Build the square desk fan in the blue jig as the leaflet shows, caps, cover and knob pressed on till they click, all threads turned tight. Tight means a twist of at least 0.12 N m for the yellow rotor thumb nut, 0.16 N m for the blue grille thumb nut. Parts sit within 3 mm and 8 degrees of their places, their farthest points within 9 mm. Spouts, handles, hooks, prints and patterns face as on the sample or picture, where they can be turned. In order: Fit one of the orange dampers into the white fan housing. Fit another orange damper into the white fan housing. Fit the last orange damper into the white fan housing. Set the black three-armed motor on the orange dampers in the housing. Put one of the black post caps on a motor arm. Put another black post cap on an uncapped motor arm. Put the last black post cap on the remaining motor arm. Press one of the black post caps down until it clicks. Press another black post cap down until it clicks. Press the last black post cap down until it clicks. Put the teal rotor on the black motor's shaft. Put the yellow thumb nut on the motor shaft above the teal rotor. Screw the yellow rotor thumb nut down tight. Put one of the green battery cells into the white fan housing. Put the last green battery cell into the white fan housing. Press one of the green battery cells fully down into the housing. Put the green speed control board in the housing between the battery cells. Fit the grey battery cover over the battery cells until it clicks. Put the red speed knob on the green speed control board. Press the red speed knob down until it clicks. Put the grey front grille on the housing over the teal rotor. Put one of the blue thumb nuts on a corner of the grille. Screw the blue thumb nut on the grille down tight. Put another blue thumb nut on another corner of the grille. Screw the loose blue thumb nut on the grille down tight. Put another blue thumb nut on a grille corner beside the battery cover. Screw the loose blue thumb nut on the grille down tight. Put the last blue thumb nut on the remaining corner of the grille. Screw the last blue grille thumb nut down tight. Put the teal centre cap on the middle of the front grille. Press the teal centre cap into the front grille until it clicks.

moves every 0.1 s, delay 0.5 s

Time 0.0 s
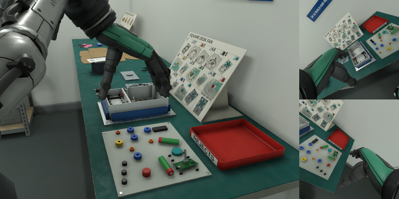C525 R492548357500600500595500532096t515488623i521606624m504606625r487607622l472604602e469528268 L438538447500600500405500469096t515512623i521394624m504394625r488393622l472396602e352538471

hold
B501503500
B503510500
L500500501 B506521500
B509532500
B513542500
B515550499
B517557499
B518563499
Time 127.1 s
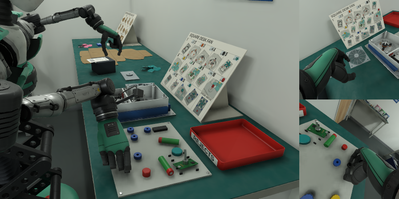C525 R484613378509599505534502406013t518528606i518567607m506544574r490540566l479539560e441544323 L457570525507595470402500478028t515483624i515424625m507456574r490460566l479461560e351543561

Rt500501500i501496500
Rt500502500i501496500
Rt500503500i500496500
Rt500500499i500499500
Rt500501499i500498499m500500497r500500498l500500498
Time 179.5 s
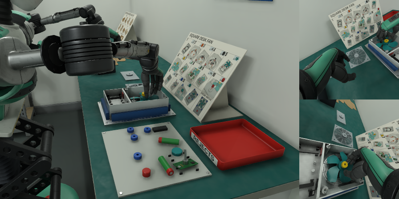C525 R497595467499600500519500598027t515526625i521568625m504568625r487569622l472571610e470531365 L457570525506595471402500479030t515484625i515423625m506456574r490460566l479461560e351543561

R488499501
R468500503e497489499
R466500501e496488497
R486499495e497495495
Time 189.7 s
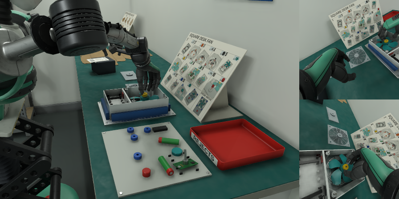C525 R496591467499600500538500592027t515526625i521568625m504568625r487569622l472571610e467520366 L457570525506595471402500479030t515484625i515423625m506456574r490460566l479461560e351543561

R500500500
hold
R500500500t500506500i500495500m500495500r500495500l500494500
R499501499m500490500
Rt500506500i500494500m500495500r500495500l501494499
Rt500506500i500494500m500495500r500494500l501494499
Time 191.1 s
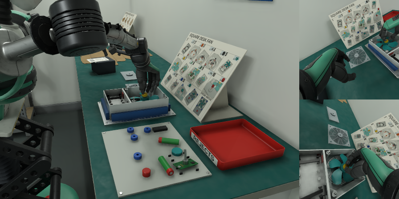C525 R495592467499600500538500592003t515540623i521557624m504557624r487559622l473560609e467520365 L457570525506595471402500479030t515484625i515423625m506456574r490460566l479461560e351543561

R499512497498533501500t500492503i500506503m500505503e503503508
R499512498498541501500t500493502m500504502e505504514
R499512499498546501500t500498501i500507502e505499526
R499512499498549501500i500508502m500504502e504494536
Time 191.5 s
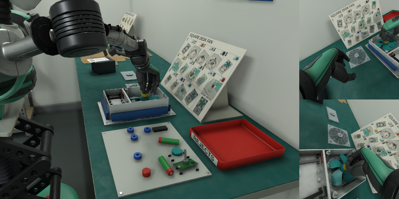C525 R495593467499600501542499591000t515543622i521554624m504555624r487559622l473560609e467520366 L457570525506595471402500479030t515484625i515423625m506456574r490460566l479461560e351543561

R500512499499549501500t500501500i500509502e503495541
R500512499499549501500e502498546
R500512500499549502500i500510503e501503549
R500512500498549502500m500504503e500508549
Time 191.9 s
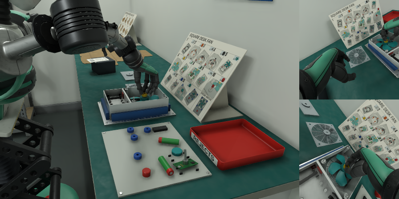C525 R495593467499600501577500564006t515535625i521554625m504557625r487559622l473560609e467520368 L457570525506595471402500479030t515484625i515423625m506456574r490460566l479461560e351543561

R500512500498547502500i500511503e499511543
R499512499499532502500
R499512499499514502500i500512503
R499512498m500504503
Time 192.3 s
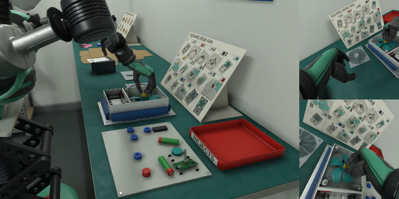C525 R495593467500600502600500502006t515535625i521555624m504557624r487559622l473560609e468516383 L457570525506595471402500479030t515484625i515423625m506456574r490460566l479461560e351543561

hold
Ri500512503
hold
R499509498t500495499i500519502m499511503r500506500l500506500
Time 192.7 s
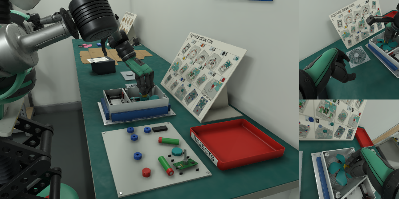C525 R496593468501600502587500450007t515535625i521556625m504558625r487559622l473560609e467518399 L457570525506595471402500479030t515484625i515423625m506456574r490460566l479461560e351543561

R500505498t500492500i500523502m499515503r500508500l500509500
R501500498t500493500i500523501m499516503
R502495498i501515500m500515502
R502492499i500494499m500511502
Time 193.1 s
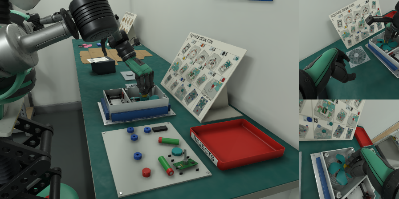C525 R495593468501600501587500450007t515535625i521557625m504558625r487559622l473560609e467518399 L457570525506595471402500479030t515484625i515423625m506456574r490460566l479461560e351543561

R500492500i500488500m501496499
R499496500i500489499m500492498
Ri500494499
hold
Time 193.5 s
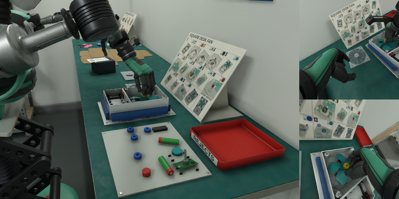C525 R495593467499600501587501450031t515528625i521579626m503570627r487566622l473569609e467518399 L457570525506595471402500479030t515484625i515423625m506456574r490460566l479461560e351543561

Ri500499500m500499500
hold
hold
hold
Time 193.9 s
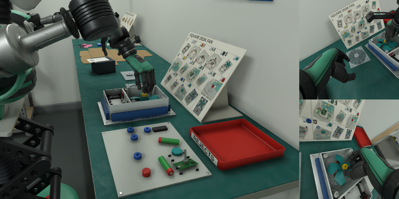C525 R496590467499600501587501450026t515527625i521568625m504568626r487567622l473569609e467517398 L457570525506595471402500479030t515484625i515423625m506456574r490460566l479461560e351543561

R500503500500498500500
R500505500500494500500
R500504499500486500500
R500502499500478500500e501495480
R499500499500473500500
R499500499500472500500
R500499500501477500500
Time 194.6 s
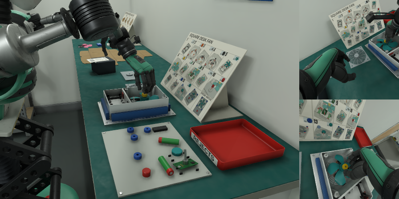C525 R496591467499600501588501452024t515527625i521566625m504567626r487567622l473569609e467518398 L457570525506595471402500479030t515484625i515423625m506456574r490460566l479461560e351543561

R499500500501482500500
R499500500500490500500
hold
hold
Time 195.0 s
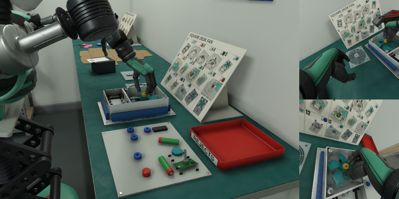C525 R495592467499600500599501486024t515527625i521566625m504567626r487567622l473569609e468517389 L457570525506595471402500479030t515484625i515423625m506456574r490460566l479461560e351543561

R500501500t500503500i500498500m500497500r500497500l500497500e499497500
Rt500505500i500496500m500494500r500494500l500495500
R499501500t500505500i500496500
Rt500505500i500495500m500495500r500495500l500495500
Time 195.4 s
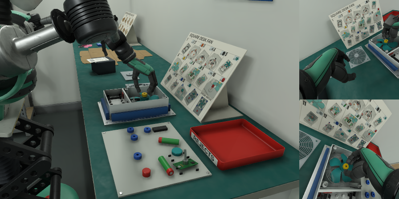C525 R495592467499600500600501503024t515527625i521566625m504567626r487567622l473569609e468517384 L457570525506595471402500479030t515484625i515423625m506456574r490460566l479461560e351543561

R499504500t500501500i500499500m500499500
R499508500t501513496i500494498m500496498
R499510500t500501500i500498500m500499500l500499500
R498511500500503501500t501509497i500496499m500498500
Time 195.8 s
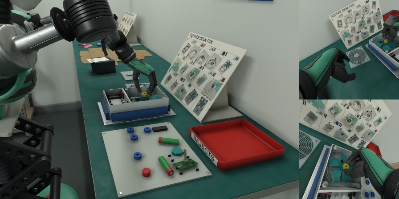C525 R495592467499600500600501503017t515531625i521564625m504563626r487563622l472566609e468516385 L457570525506595471402500479030t515484625i515423625m506456574r490460566l479461560e351543561

R498510500500517501500t502518493i500491497m500495500r500496500l500495500
R498511501500533501500t504527486i499487494m501493498e499504532
R498510501500542502500t503524488i499488495m501494498
R498510502500545502500t502521491i499490496m501495499
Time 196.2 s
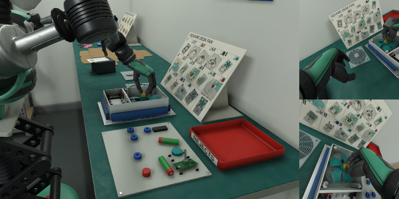C525 R495593467500600500600500502005t515539623i521559624m504558623r487559622l472562609e468517385 L457570525506595471402500479030t515484625i515423625m506456574r490460566l479461560e351543561

R499510501499545502500t502516493i500490497m500501501
R500510501499545502500t502513495i500491498m500502502e496517535
R500510501500545502500t502508497i500494499m499503502e495518533
R500510501500542502500t502505498i499496499m499503501
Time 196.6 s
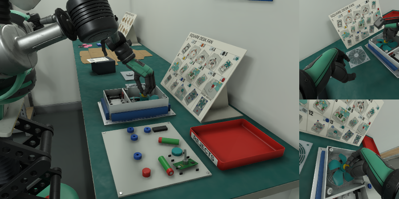C525 R495593467501600501596500473002t515540623i521559624m504555623r487556622l472557609e468517391 L457570525506595471402500479030t515484625i515423625m506456574r490460566l479461560e351543561

R499510501500527502500t502502499i499498499m500504501
R499510500500511502500t502500500i499499500m500504502
Rt502501500i499498500
Rt503507498i499495500m500502502
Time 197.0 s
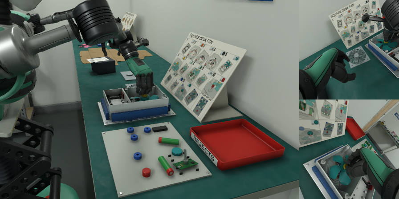C525 R496593468502600501562500422001t514540623i521559624m505553623r487555622l472557609e467522405 L457570525506595471402500479030t515484625i515423625m506456574r490460566l479461560e351543561

R498509500t503511496i499494498m500501501
R498505500t503506498i499497499m500504501r500503500l500503500
R498500500t502496500i500503500m500509502r500508500l500508500
R498495499t502488502i500507501m500512503r500511500l500509500
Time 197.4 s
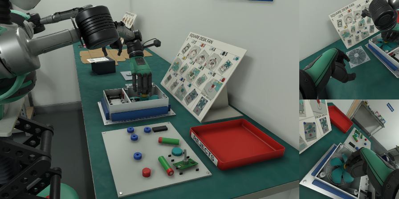C525 R496593468502600501534500406002t513540623i521559624m504554622r487555622l472557609e465526413 L457570525506595471402500479030t515484625i515423625m506456574r490460566l479461560e351542561

R499491498t501487502i500507501m500511502l500509500
R500490498501501500500m500507501
R500494499m500502500
R500498500t500499500
hold
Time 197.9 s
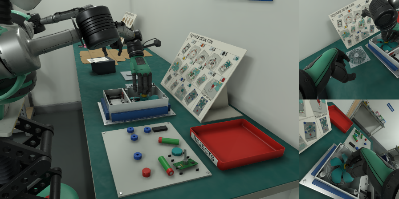C525 R496593468500600501535500406010t515536623i521562625m504561624r487562622l472564609e466526412 L457570525506595471402500479030t515484625i515423625m506456574r490460566l479461560e351543561

Rm500499500
hold
hold
R500503500500497500500
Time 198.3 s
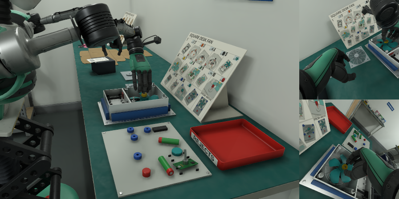C525 R496590467501600501534501406025t515527624i521566625m504567625r487567622l472569609e466525411 L457570525506595471402500479030t515484625i515423625m506456574r490460566l479461560e351542561

R500506500500493500500
R499505500500484500500
R499502500500476500500e502490486
R499500500500471500500
R500499499500470500500
R500499499500469500500
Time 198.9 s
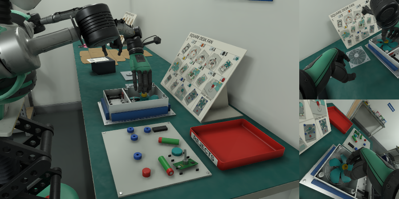C525 R496591468500600502537501407024t515527624i521566625m504566625r487567622l472569609e466525411 L457570525506595471402500479030t515484625i515423625m506456574r490460566l479461560e351542561

R499500500500469500500e502490477
R499500500500470500500
R500499500500470500500
R500499500500470500500
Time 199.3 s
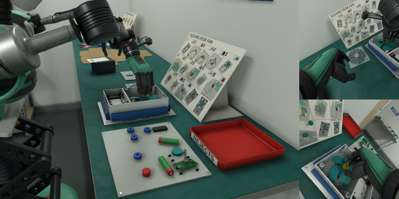C525 R496592467500600501569501428024t515527624i521566625m504566625r487567622l472569609e467521404 L457570525506595471402500479030t515484625i515423625m506456574r490460566l479461560e351543561

R500499500501471500500e501496475
R499500499501475500500
R499500499500480500500
R500499499500489500500
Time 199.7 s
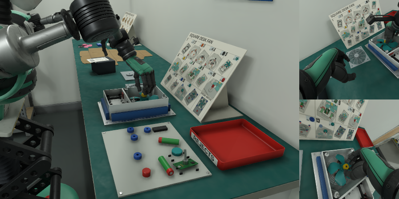C525 R496592467499600500593501464024t515527624i521566625m504566625r487567622l472569609e468518395 L457570525506595471402500479030t515484625i515423625m506456574r490460566l479461560e351543561

hold
hold
R499501500t500503500i500498500m500498500r500497500l500497500
R499502499t500505500i500496500m500495500r500494500l500495500
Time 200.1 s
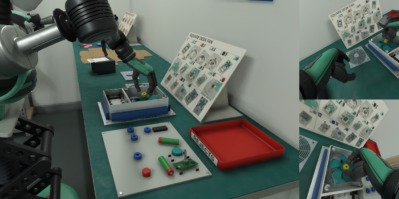C525 R495592467499600501600501496024t515527624i521566625m504566625r487567622l472569609e468517387 L457570525506595471402500479030t515484625i515423625m506456574r490460566l479461560e351543561

Ri500495500l500495500
Rt500504500i500495500m500495500r500495500l500495500
Rt500504500i500495500m500496500l500496500
R500500500t500501500i500499500m499500500
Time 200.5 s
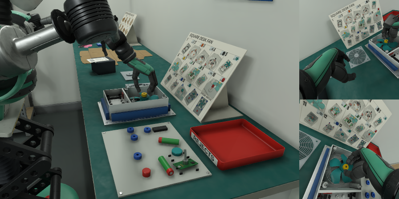C525 R495592467499600501600501503023t515528624i521566625m504566625r487566622l472568609e468517384 L457570525506595471402500479030t515484625i515423625m506456574r490460566l479461560e351543561

R499504500t501514496i499493498m500496499
R499508500t500502500i500499500m500499500
R499510500t501510497i500495498m500497499
R498511499500502500500t502519491i499488496m500494498
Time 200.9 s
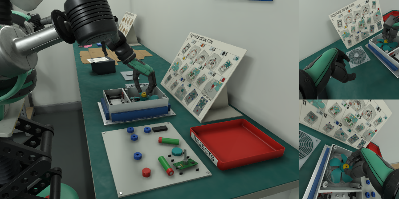C525 R495592467499600501600501503012t515533624i521560625m504560625r487559622l472562609e468517384 L457570525506595471402500479030t515484625i515423625m506456574r490460566l479461560e351543561

R498512500499517501500t502514494i499492497m500496499e500502520
R499511500499533502500t501509497r500494500l500495500e499503533
R499511500499543502500t500490503i501506502m500505502r500499500l501500500e499509540
R499510500499545501500t501491503i501507503m500506503l500501500e498513540
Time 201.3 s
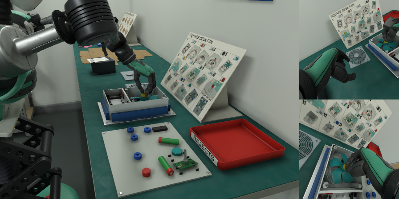C525 R495593467499600501600501502001t516540623i521556624m504557624r487559622l472560609e469518384 L457570525506595471402500479030t515484625i515423625m506456574r490460566l479461560e351543561

R500510500499545501500t502491503i501508503m500506503e497515538
R500511500499545501500t502490504i501509504l500501500e497519534
R500511500500545501500t503490504i500509504m500505504e497521532
R500511500500542502500t501496502i500511504e497522528
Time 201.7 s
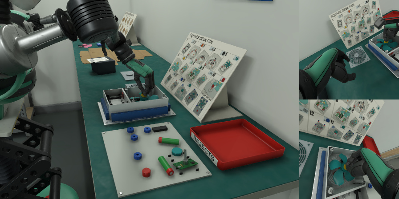C525 R495593468500600502596500473000t514545621i520552623m504554623r487556622l472558609e468518391 L457570525506595471402500479030t515484625i515423625m506456574r490460566l479461560e351543561

R499511500500527502500t501500500i500513504m499504504e498516518
R498511500500511501500t500502499i501514504
R498512500500502501500t500502499i501515504
Ri501516504m499504504
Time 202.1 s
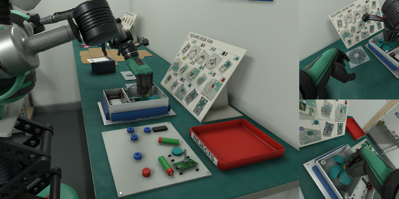C525 R496593468501600502562500422004t515536624i521552623m504557624r487558622l472560609e467522405 L457570525506595471402500479030t515484625i515423625m506456574r490460566l479461560e351543561

Ri501517504
Ri501517504
R501501500500500500500i501517504
Ri501517503
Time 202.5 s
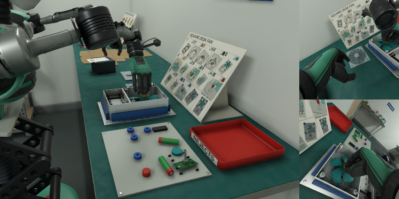C525 R496593468502600501535501406005t516535625i521553624m504558624r487558622l473560609e466526412 L457570525506595471402500479030t515484625i515423625m506456574r490460566l479461560e351543561

Ri501510501 L501500500
Ri500492498
Ri499488498
R500504500t499495500i499495498m500511502r500506500l500505500
R498505499501500501500t500492500i500504499m500516502r500509500l500508500
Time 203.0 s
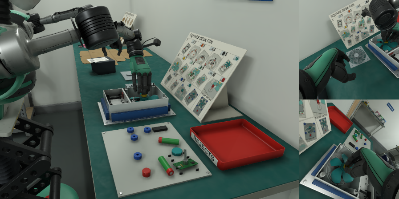C525 R496592468502600501535500406009t516535625i521560627m504558626r487558622l473560609e466526412 L457570525506595471402500479030t515484625i515423625m506456574r490460566l479461560e351543561

R498503498501500502500t500493500m500517502
R499497498m499517502l500504500
R500494498i500501500m499514502
R500492499m500497499
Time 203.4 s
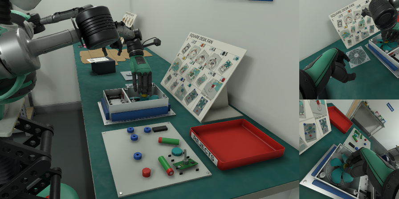C525 R496592468502600501534500406010t515535624i521563627m504557626r487558622l473560609e466526412 L457570525506595471402500479030t515484625i515423625m506456574r490460566l479461560e351543561

Rm501492499
Rm501492499
hold
Rm500498499
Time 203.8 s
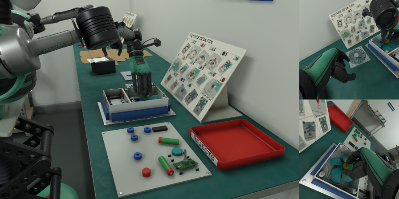C525 R496593468500600501534501406026t515528624i521566626m504572627r487566622l473568609e466526411 L457570525506595471402500479030t515484625i515423625m506456574r490460566l479461560e351543561

hold
hold
Rt500499500i500502500m500499500
Rt500491502i499511502m500493496r500495497l500499500
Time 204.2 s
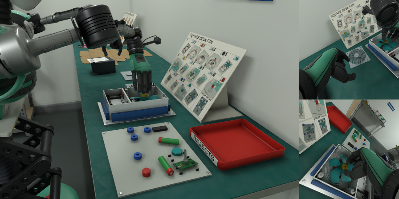C525 R496591467500600502534502406025t515527624i521566626m504568626r487567622l473569609e466526411 L457570525506595471402500479030t515484625i515423625m506456574r490460566l479461560e351543561

Rt500477502i497525502m501481478r501481485l503487495
Rt500467499i495533498m501479462r502475467l506473480
Rt500470497i495527496m500486461r503480452l506473462
Ri498515496m500496476r502492465l502485459
Ri498505498m501498490r500500480l501497475 L500500500
Rm501500494r500501495l500502490
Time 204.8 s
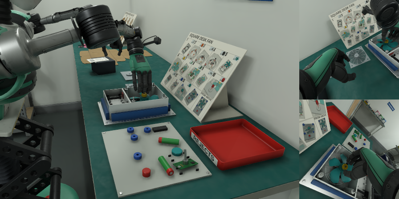C525 R496591467500600502534502406035t515518626i520579628m506557618r487559617l473565608e466526411 L457570525506595471402500479030t515484625i515423625m506456574r490460566l479461560e351543561

Ri499501500r500501496l500501496
Rr500500498l501500498
Rl501500498
R500499499t500507501i500492502
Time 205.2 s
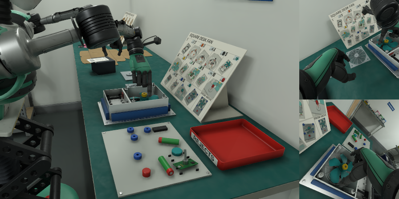C525 R496591467500600502534502406070t515489623i516605624m505543579r490539570l479538564e466526411 L457570525506595471402500479030t515484625i515423625m506456574r490460566l479461560e351543561

R501498496500501500500t500513501i500488502
R503496491500502500500t500515501i500489501
R506495481500504500500t500513500i500489500
R510494470500507500500t500513500i500489500
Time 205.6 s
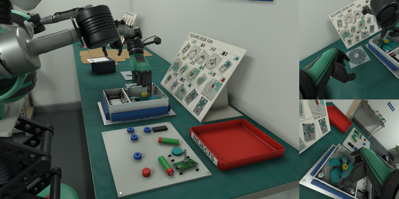C525 R496591467500600502534502406072t515488623i515606624m506543575r490540566l479539560e466526411 L457570525506595471402500479030t515484625i515423625m506456574r490460566l479461560e351543561

R514495457500511500500t500514500i500488500e507492466
R517497447500513500500t500513500i500489500e503482463
R519501442500514500500t500511500i500489500e498477464 Le500500500
R519505441500514500500t500509500i500489500e499485464
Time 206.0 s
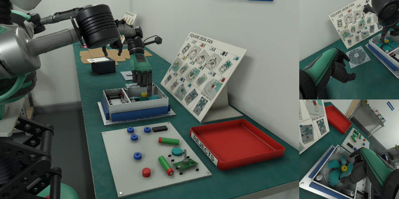C525 R497590464500600502532502405049t515504624i515592626m506543575r490540566l479539560e467525408 L457570525506595471402500479030t515484625i515423625m506456574r490460566l479461560e351543561

R519512441499514500500t500504499i500493499m500500499r500501499e502499463
R520513442499514500500t500498500i500498500r500501500e502504463
R519518443500514500500t500499500i500499500e502510464
R517521447500513500500t501510498i501489498m500500499r500500499l500500499e503516467
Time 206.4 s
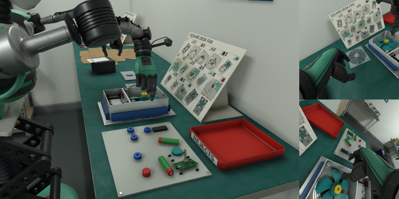C525 R503588447501600502518502402028t515518624i515579626m506543575r490540566l479539560e469521397 L457570525506595471402500479030t515484625i515423625m506456574r490460566l479461560e351542561

R514519455499511500500t500501500i499498500m500500501r500500501l500499500
R512515465499508500500t500505499i500495499m500501500r500499500l500499500
R507512478500505500500t499497501i499504501m500500501r500500501l500500501
R504507488500503500500
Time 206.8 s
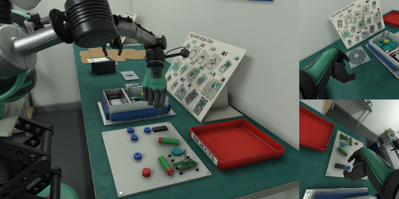C525 R511594420501600502496502400020t515522624i515571625m506543574r490540566l479539560e469519378 L457570525506595471402500479030t515484625i515423625m506456574r490460566l479461560e351543561

R501503495
hold
Ri500501500
hold
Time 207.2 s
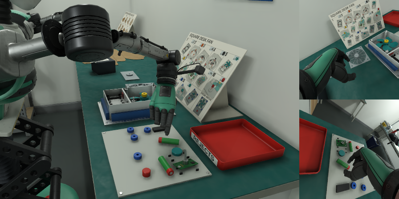C525 R516601405501600502483502401012t515527624i515566625m506544574r490540566l479539560e469525369 L457570525506595471402500479030t515484625i515423625m506456574r490460566l479461560e351542561

hold
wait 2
R500499500
hold
hold
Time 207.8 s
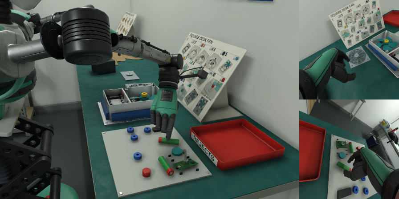C525 R517602404501600502482502402016t515525624i515569625m506543574r490540566l479539560e469525369 L457570525506595471402500479030t515484625i515423625m506456574r490460566l479461560e351542561

R500502500
R500504500500501500500
R500508500
R500510500499501500500
R500511500
R500510500
R500507500
hold
